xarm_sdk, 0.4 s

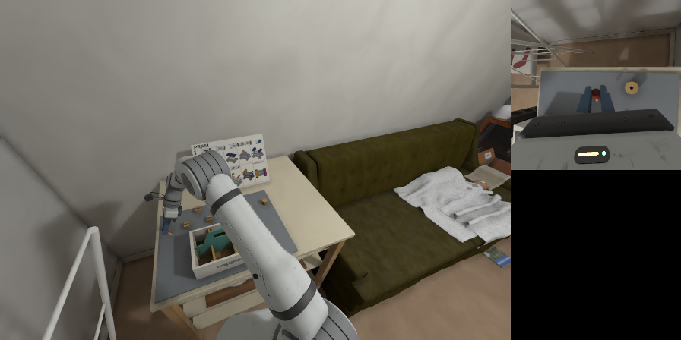R 529 431 94, -35 38 -86, 92 29 -25, 15. Base. Camera 8 134 782, 77 -14 -62, -18 -98 0
arm.set_servo_cartesian([529.4, 430.9, 93.6, -163.6, -26.9, 100.1])
arm.set_gripper_position(115)
base.move(0.0, 0.0, 0.0)

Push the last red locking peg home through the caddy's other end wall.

arm.set_servo_cartesian([480.9, 412.8, 84.2, -151.3, -2.0, 106.9])
arm.set_gripper_position(1)
